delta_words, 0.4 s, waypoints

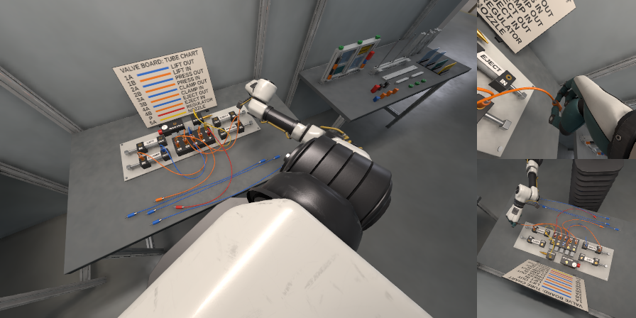R 76 547 659, 21 92 34, -45 -22 87, 2, tips 18 34 107, 19 58 108, 7 45 63, -10 44 55, -22 42 50. Base. Head -45 60. Camera 695, 0 87 50, 100 0 0

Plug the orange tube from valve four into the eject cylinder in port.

R left 68 down 3 away 6 tipnear 7 cw 8 tipleft 25 close 2t501507497i502493496m500500500r500500500l500500500 B500500500
